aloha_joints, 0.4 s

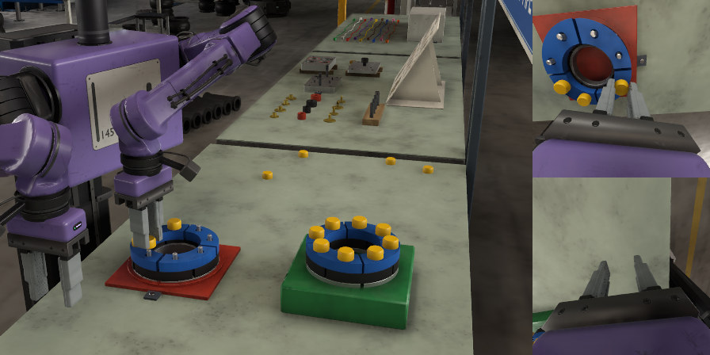R joints 120 94 67 120 51 120 61, 393 -415 114, 0 0 -100, -96 -26 0, 44. L joints 113 -15 74 85 91 85 71, 340 -179 87, 0 0 -100, 7 -100 0, 25. Torso joints 722. Base. Camera 1086 -916 595, -52 77 -36, 83 56 0
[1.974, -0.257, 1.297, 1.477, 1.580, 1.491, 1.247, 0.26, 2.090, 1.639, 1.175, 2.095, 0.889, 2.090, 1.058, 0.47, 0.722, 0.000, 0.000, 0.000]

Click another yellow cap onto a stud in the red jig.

[1.957, -0.265, 1.285, 1.472, 1.573, 1.476, 1.255, 0.00, 2.090, 1.639, 1.175, 2.095, 0.889, 2.090, 1.058, 0.47, 0.722, 0.000, 0.000, 0.000]
